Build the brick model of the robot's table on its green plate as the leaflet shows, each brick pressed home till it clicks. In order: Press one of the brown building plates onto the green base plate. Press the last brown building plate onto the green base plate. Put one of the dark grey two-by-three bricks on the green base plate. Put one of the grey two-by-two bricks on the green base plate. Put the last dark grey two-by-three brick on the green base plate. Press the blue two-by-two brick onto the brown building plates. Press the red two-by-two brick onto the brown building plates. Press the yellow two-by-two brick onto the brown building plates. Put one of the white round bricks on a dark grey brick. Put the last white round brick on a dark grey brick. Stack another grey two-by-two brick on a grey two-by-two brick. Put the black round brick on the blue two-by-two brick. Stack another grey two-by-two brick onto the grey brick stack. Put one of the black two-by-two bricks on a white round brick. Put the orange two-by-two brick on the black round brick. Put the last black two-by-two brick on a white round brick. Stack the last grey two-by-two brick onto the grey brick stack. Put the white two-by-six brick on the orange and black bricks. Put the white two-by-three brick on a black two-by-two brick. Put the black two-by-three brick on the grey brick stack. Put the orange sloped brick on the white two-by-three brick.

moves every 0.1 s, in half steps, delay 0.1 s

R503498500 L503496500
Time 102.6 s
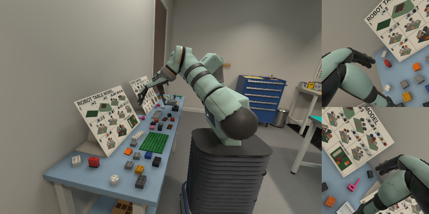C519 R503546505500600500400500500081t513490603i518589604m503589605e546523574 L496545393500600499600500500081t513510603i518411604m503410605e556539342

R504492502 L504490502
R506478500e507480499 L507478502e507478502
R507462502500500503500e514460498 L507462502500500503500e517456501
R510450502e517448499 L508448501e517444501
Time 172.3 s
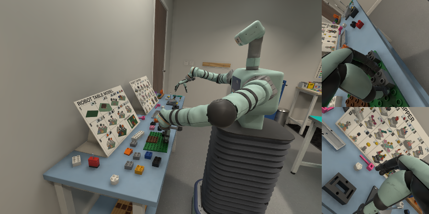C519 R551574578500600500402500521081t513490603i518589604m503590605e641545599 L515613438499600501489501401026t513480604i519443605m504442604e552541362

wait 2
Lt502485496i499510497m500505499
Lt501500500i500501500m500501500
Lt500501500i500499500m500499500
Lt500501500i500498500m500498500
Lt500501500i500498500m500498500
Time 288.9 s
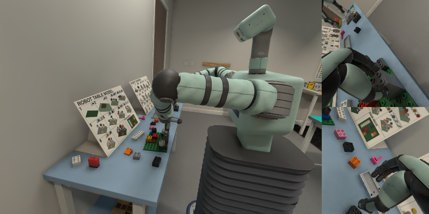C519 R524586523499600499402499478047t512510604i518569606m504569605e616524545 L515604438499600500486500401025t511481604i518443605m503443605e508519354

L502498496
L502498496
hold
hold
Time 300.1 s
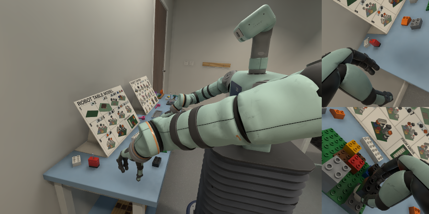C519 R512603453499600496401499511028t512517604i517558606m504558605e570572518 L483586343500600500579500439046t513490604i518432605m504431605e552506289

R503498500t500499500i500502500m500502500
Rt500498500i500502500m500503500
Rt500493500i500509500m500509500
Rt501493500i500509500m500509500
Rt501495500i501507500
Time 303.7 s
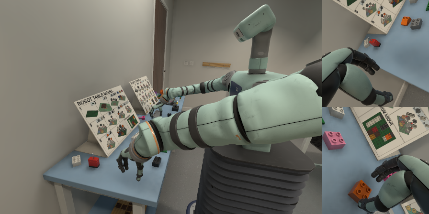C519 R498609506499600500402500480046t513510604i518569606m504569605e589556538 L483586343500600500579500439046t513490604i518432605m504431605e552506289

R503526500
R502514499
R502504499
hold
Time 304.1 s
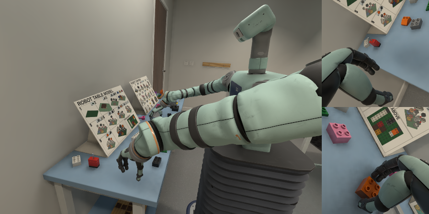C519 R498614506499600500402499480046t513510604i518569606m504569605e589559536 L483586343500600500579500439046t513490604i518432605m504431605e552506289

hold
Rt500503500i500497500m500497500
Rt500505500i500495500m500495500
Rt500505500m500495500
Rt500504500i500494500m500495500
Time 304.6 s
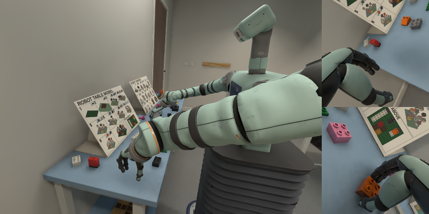C519 R498614506499600500402499480040t513513604i518565606m504566606e589559536 L483586343500600500579500439046t513490604i518432605m504431605e552506289

Rt500504500i500494500m500495500
Rt500504500i500494500m500494500
Rt500504500i500493500m500494500
Rt500499500i500498500m500494500
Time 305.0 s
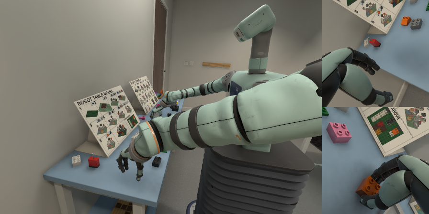C519 R498614506499600500402499480030t513517604i518559606m504559606e589559536 L483586343500600500579500439046t513490604i518432605m504431605e552506289

Rt500505499i500495499m500498499
Rt501517496i500489497m500496498
Rt502528491i499483494m500493497
Rt503530490i499481493m500491497
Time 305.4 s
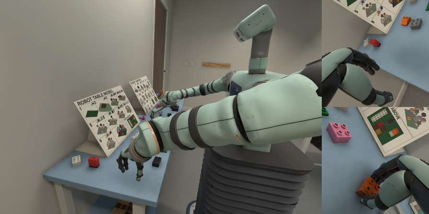C519 R498614506499600500402499480027t513518604i518557606m504558605e589559536 L483586343500600500579500439046t513490604i518432605m504431605e552506289

R503494500t503530489i499480492m500490496
R502482496t503529490
R501472489500502500500
R499466464500506500500i499480493
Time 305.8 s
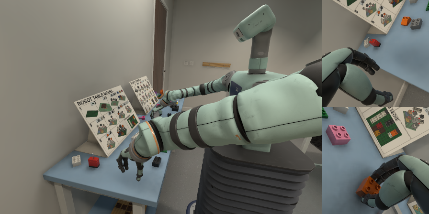C519 R498612505499600500402500481026t512518604i518556605m503557605e589559537 L483586343500600500579500439046t513490604i518432605m504431605e552506289

R499464440500512500500
R498464420500514500500
R497464406500516500500
R497464400500518500500
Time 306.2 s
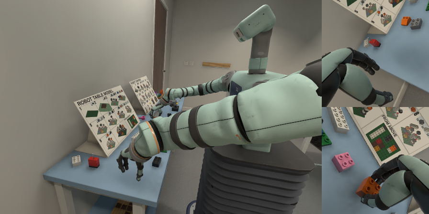C519 R497605491499600501401500490026t512518604i517556605m503557605e584559535 L483586343500600500579500439046t513490604i518432605m504431605e552506289

R498462402500518500500
R497464403499518498500
R497466406499518498500
R499470415500514500500
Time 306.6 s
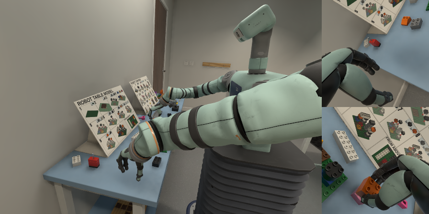C519 R496598469500600500400500504026t512518604i517556605m503557605e571563526 L483586343500600500579500439046t513490604i518432605m504431605e552506289

R499478430501512502500
R501494455500508500500t504530489
R502508477500504500500
R502508493
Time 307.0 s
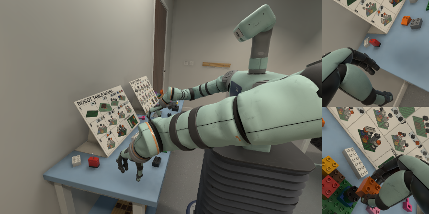C519 R495595456500600501401500512026t512518604i517556605m503557605e560564515 L483586342500600500579500439046t513490604i518432605m504431605e552506289

R503502500
hold
hold
R504510502496500501500
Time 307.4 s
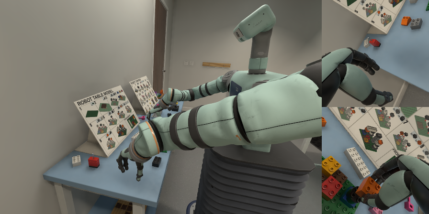C519 R495596455500600501401500512026t512518604i517556605m503557605e560565514 L483586343500600500579500439046t513490604i518432605m504431605e552506289

R504522502491502502500
R504522502
R503516503
R503510500
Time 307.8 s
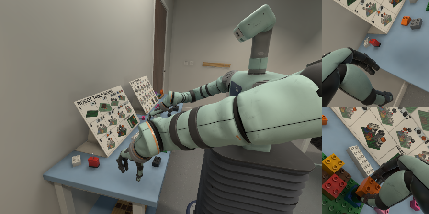C519 R496601455499600497401499513026t513519604i517556606m503557605e562568514 L483586343500600500579500439046t513490604i518432605m504431605e552506289

R506508498
R504504502
R502500506
R500500506
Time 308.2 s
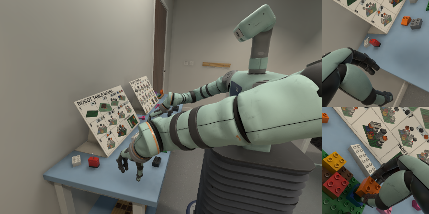C519 R496602455499600497401499513026t513519604i517556606m503557605e563569514 L483586343500600500579500439046t513490604i518432605m504431605e552506289

R498500504
R500498500
R502500496
R502506499
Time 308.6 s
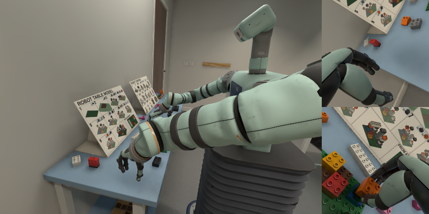C519 R496602455499600497401499513026t512518604i517556606m503557605e563569514 L483586343500600500579500439046t513490604i518432605m504431605e552506289

R501510502
R503514503
R503516503
hold
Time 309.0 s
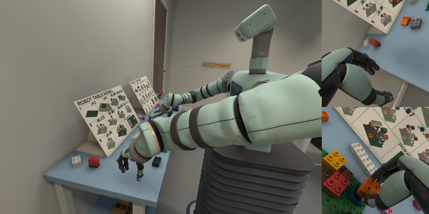C519 R496603455499600497401499513026t512519604i517556605m503557605e563569514 L483586342500600501579501439046t513490604i518432605m504431605e552506289

hold
R501504502
R501498502
R503498500
R503498500
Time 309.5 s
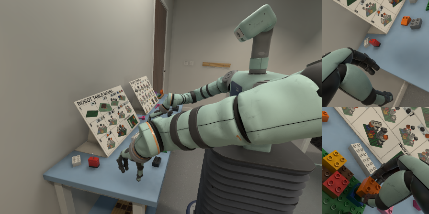C519 R496603455499600497401499513026t512518604i517556605m503557605e563569514 L483586343500600500579500439046t513490604i518432605m504431605e552506290

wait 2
Rt502516496i500490497m500495499
Rt500499500i500499500m500499500
Ri500501500m500501500
Rt500499500i500501500m500502500
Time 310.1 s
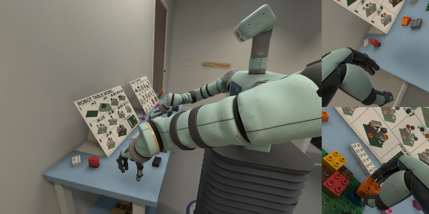C519 R496603455499600497401499513027t512518604i517557606m503558605e563569514 L483586343500600500579500439046t513490604i518432605m504431605e552506289

Rt500499500i500502500m500502500
Rt500498500i500503500m500503500
Rt501493500i500509500m500508500
Ri500510500m500509500
Ri500507499m500506500
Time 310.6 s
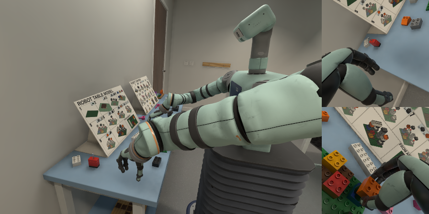C519 R496603455499600497401499513036t512514604i517562606m503562605e563569514 L483586343500600500579500439046t513490604i518432605m504431605e552506289

Rt500499500
hold
hold
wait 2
R501488502
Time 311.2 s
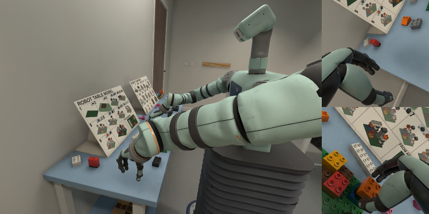C519 R496603455499600497401499513046t513510604i517569605m503568605e563569514 L483586343500600500579500439046t513490604i518432605m504431605e552506289

R503474503
R507466515500498500500
R517470538500496500500
R524480566500494500500
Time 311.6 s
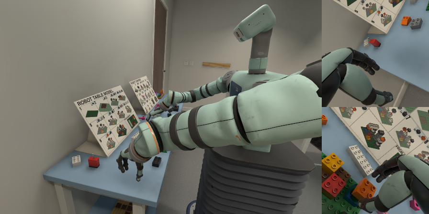C519 R496599456499600497401499512046t513510604i517569605m503568605e563567515 L483586343500600500579500439046t513490604i518432605m504431605e552506289

R531492586502494499500
R536500595502492499500
R537504597500492500500
R537506597500492500500
